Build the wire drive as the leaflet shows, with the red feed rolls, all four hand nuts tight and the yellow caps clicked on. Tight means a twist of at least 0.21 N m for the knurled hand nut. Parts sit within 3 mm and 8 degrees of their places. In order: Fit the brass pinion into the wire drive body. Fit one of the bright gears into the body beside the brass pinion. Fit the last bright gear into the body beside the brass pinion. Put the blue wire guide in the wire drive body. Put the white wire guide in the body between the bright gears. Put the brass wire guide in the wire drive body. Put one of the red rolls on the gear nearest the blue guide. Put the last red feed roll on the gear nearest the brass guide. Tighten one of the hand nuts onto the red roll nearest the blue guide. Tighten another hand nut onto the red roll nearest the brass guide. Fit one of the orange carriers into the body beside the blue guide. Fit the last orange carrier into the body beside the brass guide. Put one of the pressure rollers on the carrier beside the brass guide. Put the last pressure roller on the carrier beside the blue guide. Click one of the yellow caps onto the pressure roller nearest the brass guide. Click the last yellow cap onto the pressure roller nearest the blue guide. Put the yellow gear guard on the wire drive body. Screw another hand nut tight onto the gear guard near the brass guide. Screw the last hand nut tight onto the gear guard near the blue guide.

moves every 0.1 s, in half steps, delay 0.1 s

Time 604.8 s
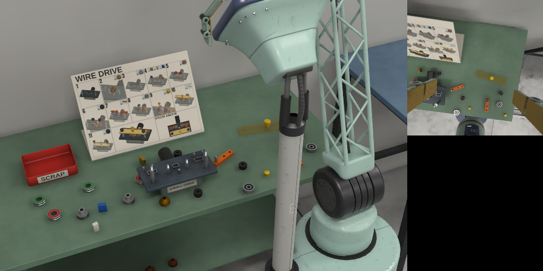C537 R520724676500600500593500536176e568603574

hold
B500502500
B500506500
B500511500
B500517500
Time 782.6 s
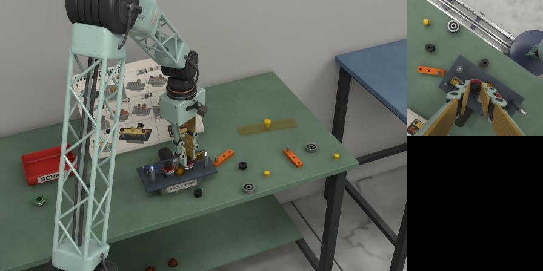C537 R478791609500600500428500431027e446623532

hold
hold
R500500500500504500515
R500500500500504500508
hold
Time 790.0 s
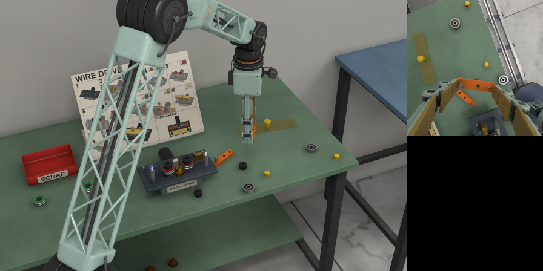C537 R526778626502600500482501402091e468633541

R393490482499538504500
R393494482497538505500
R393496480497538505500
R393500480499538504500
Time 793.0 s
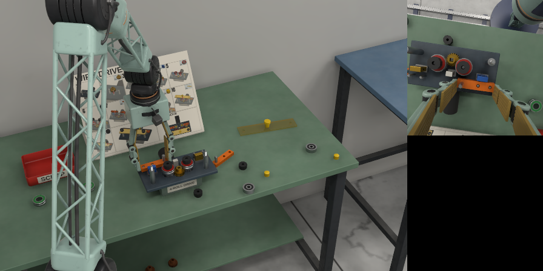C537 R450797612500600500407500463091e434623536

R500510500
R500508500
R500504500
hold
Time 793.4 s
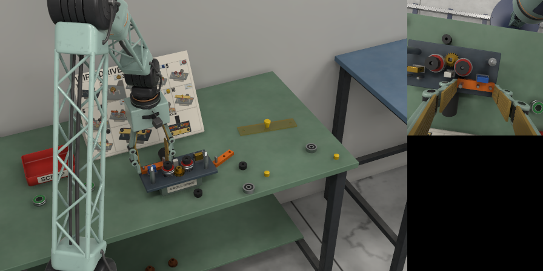C537 R450799612500600500407500463091e434624537

R500502500500500500500
hold
R500502500500500500514
R500502500500500500507
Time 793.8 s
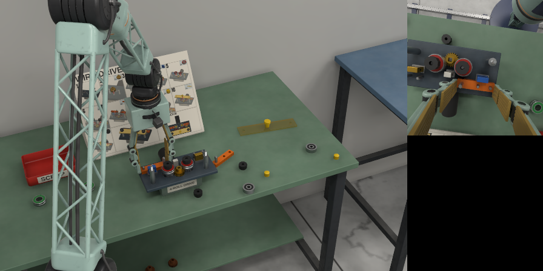C537 R450799612500600500407500463091e434624538

hold
hold
hold
hold
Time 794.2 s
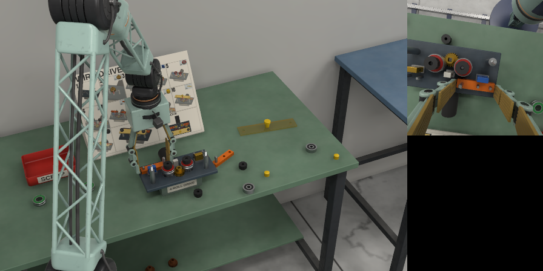C537 R450799612500600500407500463098e434624538

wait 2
R501478502
R504458505500496500500
R521448519500478500500
R539460536500456500487
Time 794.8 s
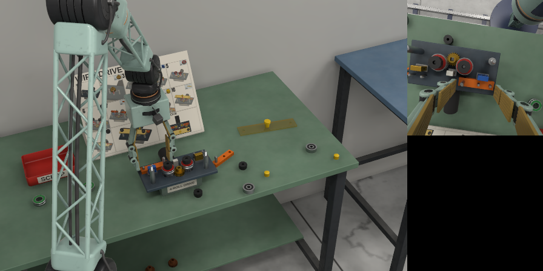C537 R451794612500600500407500462098e434623535

R556472543500442500500
R566482542500438500475
R572494540500440500500
R574500539499440498472
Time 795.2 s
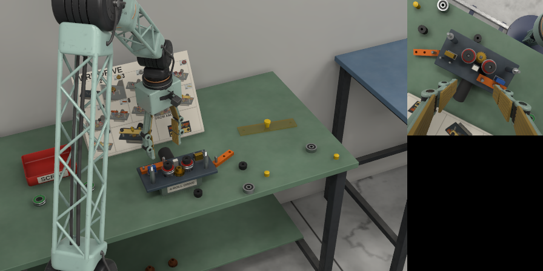C537 R461787620499600500428500430088e438624536

R574504535501440497500
R574506535501438497487
R576508534501438497500
R574512535501440497487
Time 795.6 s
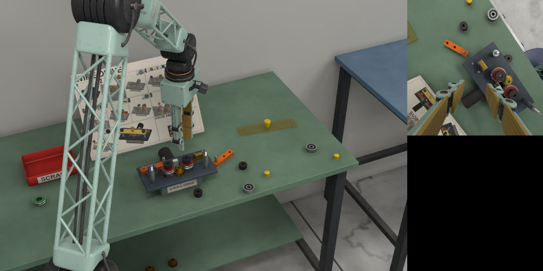C537 R477788628498600499467499405051e447629543

R573514531503440497500
R574516533503440497500
R573518531503440497500
R573522531501440497500
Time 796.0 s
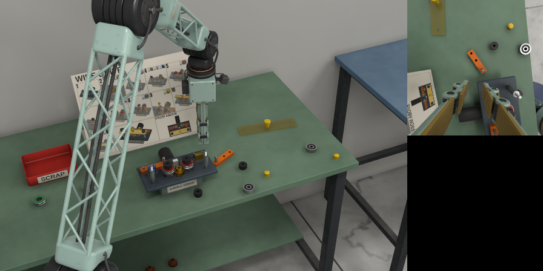C537 R493790636498600499513500401038e456635550

R571524530501440497500
R569528530503442497500
R561528525503446497500
R548530518503456495500
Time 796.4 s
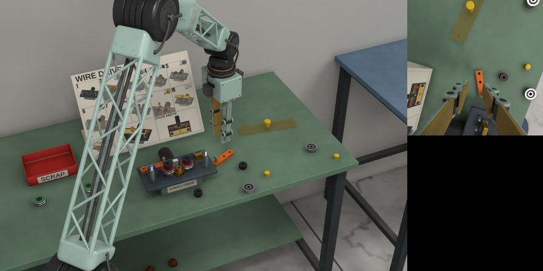C537 R508795642498600499555500417038e465642557

R529530512503474495500
R512528505503488497500
R503516501
R501506502501500497500
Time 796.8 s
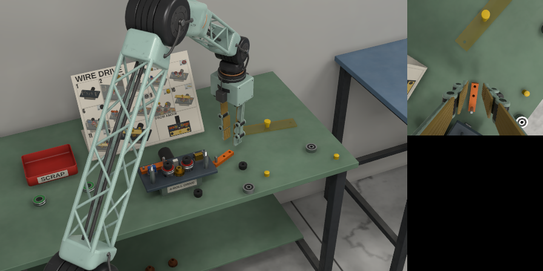C537 R515801645499600500573500431038e470647562

hold
hold
R499514498500500500496
R499530498500500500494
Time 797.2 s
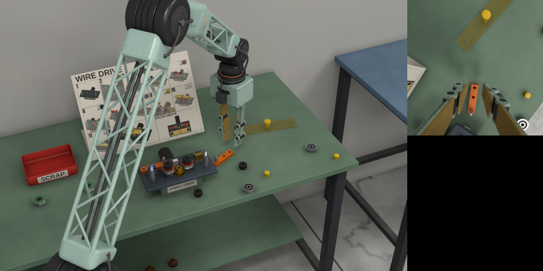C537 R516802645500600500573500431038e470647562

R500544500
R500546500
R500536500
R500526500
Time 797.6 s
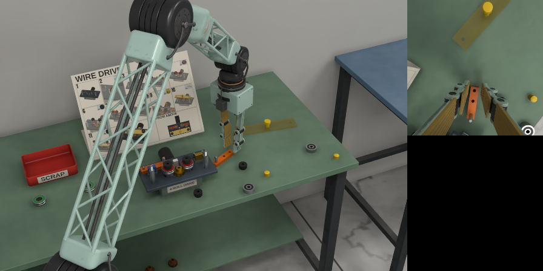C537 R516810645500600500573500431032e472651565

R500512500
hold
hold
R500500500
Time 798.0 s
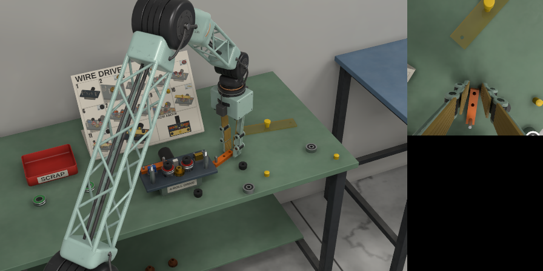C537 R516814645500600500573500431032e473652567

R500500500500500500468
R500500500
hold
hold
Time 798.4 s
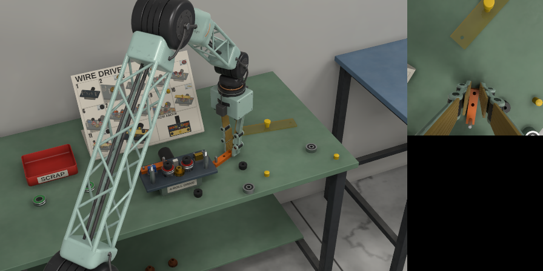C537 R516814645500600500573500431022e473652566

hold
hold
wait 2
R500480500
R500454500
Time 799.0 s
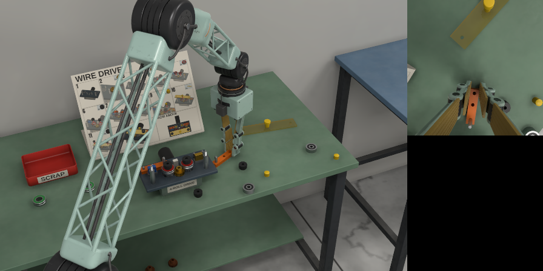C537 R516813645500600500573500431021e473652566

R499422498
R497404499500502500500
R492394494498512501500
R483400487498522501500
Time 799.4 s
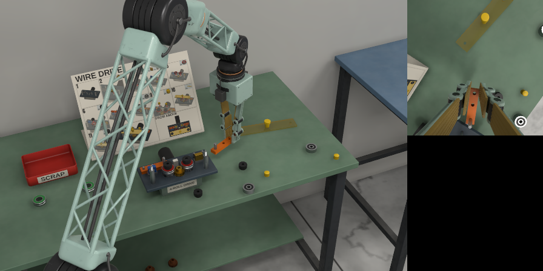C537 R515796645501600501572500430021e469645560

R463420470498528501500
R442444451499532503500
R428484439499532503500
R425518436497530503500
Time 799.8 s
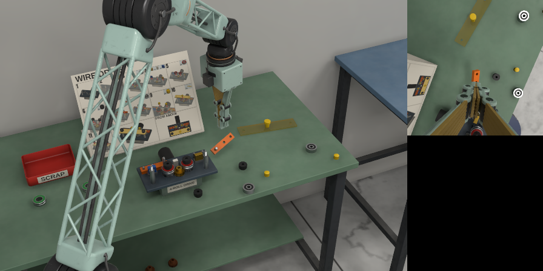C537 R506781637501600502555501416000e461635548

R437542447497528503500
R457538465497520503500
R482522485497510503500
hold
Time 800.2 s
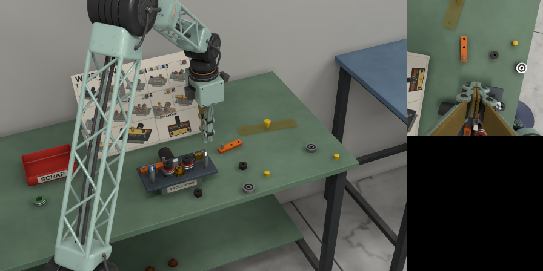C537 R494788627501600501539501408000e454630542

hold
hold
R508500510500510500500
R516500522499522498523
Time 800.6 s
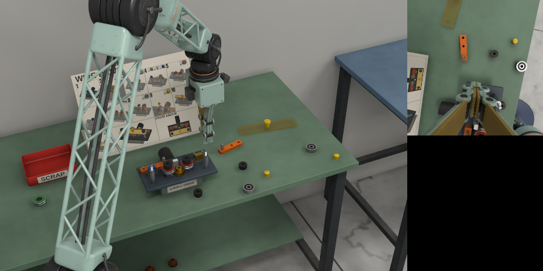C537 R495788627500600500538500408000e455630543

R524500534499536498500
R527502539500550500540
R533502542500558500540
R533506544500560500540
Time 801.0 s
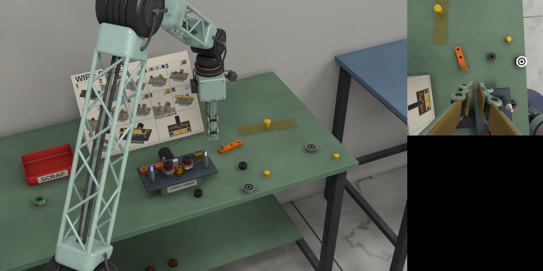C537 R500788635500600500508500400021e457634548

R532506546502560499540
R531510545502560499540
R531516543502560499540
R528520541502560499537
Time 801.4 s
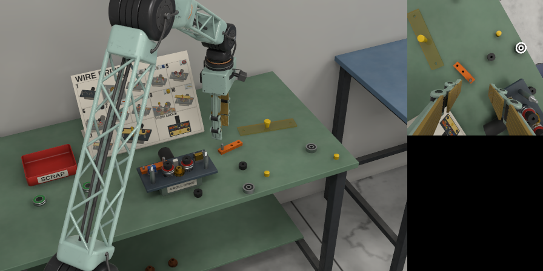C537 R507789644500600499463499407078e462640556

R525528538503558497500
R523534532503556497500
R516538522504552499500
R511536513502542499500
